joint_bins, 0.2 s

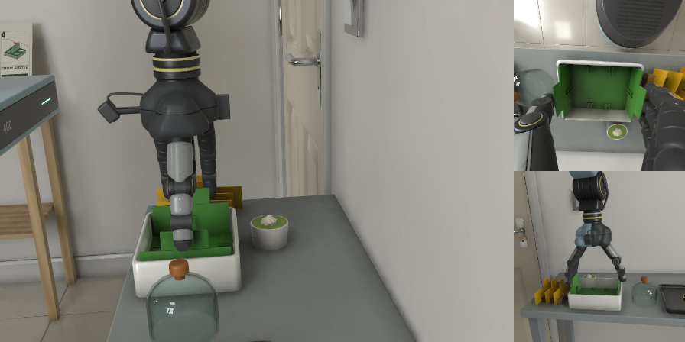R joints 52 25 24 129 -21 30 -102, 476 -251 92, -1 0 -100, -2 100 0, 151, tips 0 -88 177, 30 86 179, 0 86 178, -30 86 179. Torso joints 475. Camera 555 -986 384, 2 95 -32, 100 -4 -4

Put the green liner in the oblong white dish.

127 130 127 128 126 126 130 228 128 128 128 128 128 128 128 128 128 128 128 128 128
